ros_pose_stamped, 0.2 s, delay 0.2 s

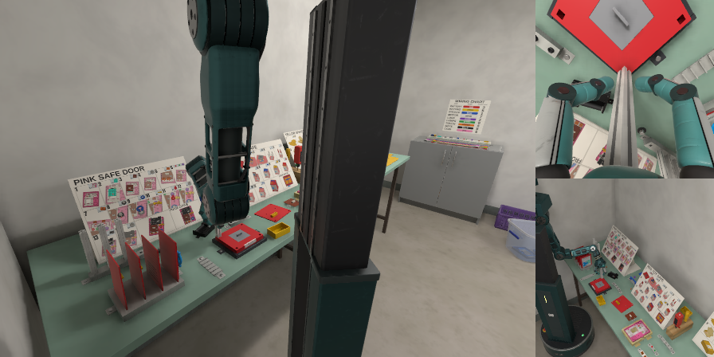R 168 -364 90, 2 -2 -100, 56 83 0, 31, tips 0 -24 152, 20 12 152, -21 12 152. Base. Camera 59 439 559, -9 -93 -35, -100 9 1
pose: {position: {x: 0.1682, y: -0.3645, z: 0.0898}, orientation: {x: 0.292, y: 0.956, z: -0.006, w: 0.011}}
gripper: {position: 0.0312}
thumb: {thumb_x: 0.0000, thumb_y: -0.0243, thumb_z: 0.1519}
index: {index_x: 0.0204, index_y: 0.0118, index_z: 0.1518}
middle: {middle_x: -0.0207, middle_y: 0.0120, middle_z: 0.1520}
base: {forward: 0.0000, left: 0.0000, turn_left: 0.000}

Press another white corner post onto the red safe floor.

pose: {position: {x: 0.1682, y: -0.3650, z: 0.1278}, orientation: {x: 0.293, y: 0.956, z: -0.006, w: 0.011}}
gripper: {position: 0.0339}
thumb: {thumb_x: 0.0000, thumb_y: -0.0255, thumb_z: 0.1528}
index: {index_x: 0.0218, index_y: 0.0123, index_z: 0.1520}
middle: {middle_x: -0.0219, middle_y: 0.0132, middle_z: 0.1520}
base: {forward: 0.0003, left: 0.0000, turn_left: 0.000}
